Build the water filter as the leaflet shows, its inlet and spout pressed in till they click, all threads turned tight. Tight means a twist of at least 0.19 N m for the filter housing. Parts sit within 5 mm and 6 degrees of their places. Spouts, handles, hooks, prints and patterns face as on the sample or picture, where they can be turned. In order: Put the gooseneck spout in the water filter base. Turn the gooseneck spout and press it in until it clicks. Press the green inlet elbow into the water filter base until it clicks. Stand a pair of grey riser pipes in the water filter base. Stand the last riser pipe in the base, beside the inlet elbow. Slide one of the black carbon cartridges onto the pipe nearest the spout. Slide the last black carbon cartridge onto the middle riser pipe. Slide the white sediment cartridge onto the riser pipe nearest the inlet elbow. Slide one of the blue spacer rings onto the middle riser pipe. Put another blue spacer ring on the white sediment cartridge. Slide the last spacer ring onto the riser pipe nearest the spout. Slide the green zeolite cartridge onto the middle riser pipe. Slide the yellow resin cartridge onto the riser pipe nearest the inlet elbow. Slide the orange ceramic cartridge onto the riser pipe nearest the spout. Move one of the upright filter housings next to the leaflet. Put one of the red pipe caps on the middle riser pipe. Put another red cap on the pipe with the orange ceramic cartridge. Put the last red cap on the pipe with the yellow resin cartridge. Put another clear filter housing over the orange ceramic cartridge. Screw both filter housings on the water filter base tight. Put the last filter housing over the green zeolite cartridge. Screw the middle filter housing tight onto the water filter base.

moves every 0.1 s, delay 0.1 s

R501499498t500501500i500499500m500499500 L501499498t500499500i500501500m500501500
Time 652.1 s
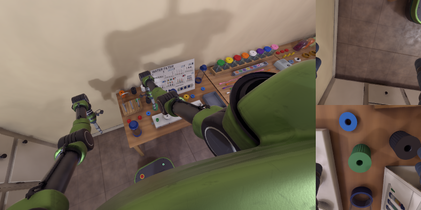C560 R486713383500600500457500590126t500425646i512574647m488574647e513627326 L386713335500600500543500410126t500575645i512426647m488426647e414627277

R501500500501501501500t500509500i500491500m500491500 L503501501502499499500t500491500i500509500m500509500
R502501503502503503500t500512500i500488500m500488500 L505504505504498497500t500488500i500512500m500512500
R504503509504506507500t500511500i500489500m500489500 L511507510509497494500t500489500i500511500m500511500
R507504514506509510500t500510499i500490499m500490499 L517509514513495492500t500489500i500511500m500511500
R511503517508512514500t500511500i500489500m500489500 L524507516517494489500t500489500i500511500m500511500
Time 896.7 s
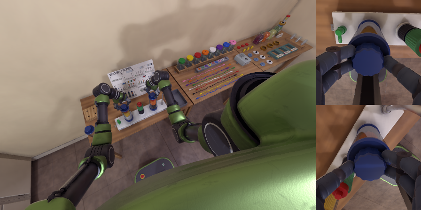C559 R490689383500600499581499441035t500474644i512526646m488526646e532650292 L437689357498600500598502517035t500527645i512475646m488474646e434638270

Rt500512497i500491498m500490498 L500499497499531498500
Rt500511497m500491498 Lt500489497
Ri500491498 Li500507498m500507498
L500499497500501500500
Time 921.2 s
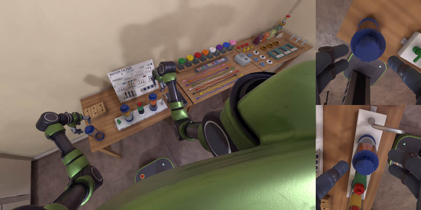C559 R501671389500600501568501427054t500464646i512535646m488535647e534648298 L377691320500600500562500579053t500536646i512465647m488465646e422649242

L501525499
L501518499
hold
L501504499
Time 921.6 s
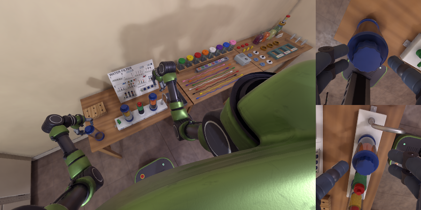C559 R501671389500600501568501427054t500464646i512535646m488535647e534648298 L377697320500600500562500578053t500536646i512465647m488465646e423649241

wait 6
L501499500
hold
hold
L501500499t500495500i500505500m500505500
L501501499
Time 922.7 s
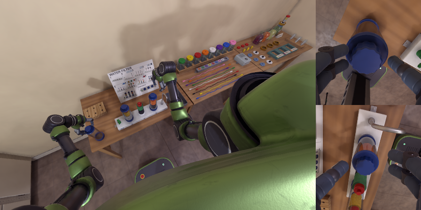C559 R501671389500600501568501427054t500464646i512535646m488535647e534648298 L378698321500600500562500579053t500536646i512465647m488465646e423649241

Lt500495500i500505500m500505500
Lt500495500i500505500m500505500
Lt500494500i500505500m500505500
Lt500494500i500505500m500505500
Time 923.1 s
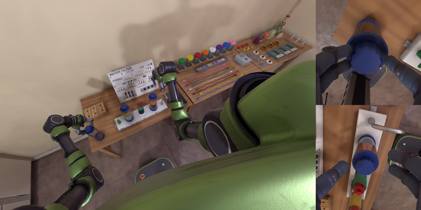C559 R501671389500600501568501427054t500464646i512535646m488535647e534648298 L378698321500600500562500579041t500530646i512471647m488471647e423649241

Lt500499500i500501500m500501500
L501498499t500492497i500507498m500506498
L502488500t500483494i500514496m500513496
L503476502500501500500t500477491i500518494m500518495
